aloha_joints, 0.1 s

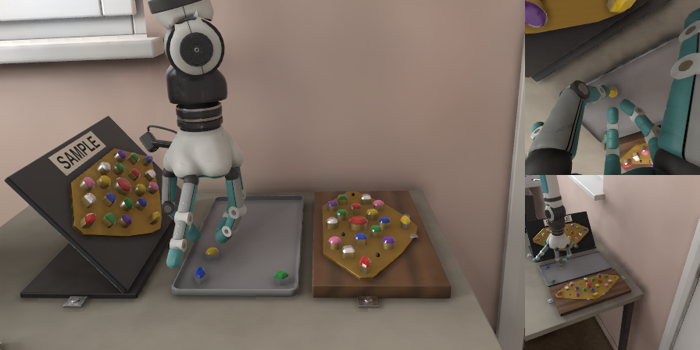R joints -17 50 118 1 12 10, 463 122 786, 0 0 -100, 99 11 0, 23, tips 0 -20 147, 113 -37 129, 12 16 146, -11 16 146, -111 -36 131. Torso joints 758. Base. Camera 598 -587 1100, -8 95 -31, 100 6 -5
[-0.289, 0.865, 2.059, 0.014, 0.214, 0.170, 0.15, 0.000, -0.020, 0.147, 0.113, -0.037, 0.129, 0.012, 0.016, 0.146, -0.011, 0.016, 0.146, -0.111, -0.036, 0.131, 0.758, 0.000, 0.000, 0.000]

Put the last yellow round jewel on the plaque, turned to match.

[-0.290, 0.868, 2.057, 0.011, 0.215, 0.164, 0.15, 0.000, -0.020, 0.147, 0.112, -0.037, 0.129, 0.012, 0.016, 0.146, -0.011, 0.016, 0.146, -0.113, -0.037, 0.129, 0.758, 0.000, 0.000, 0.000]
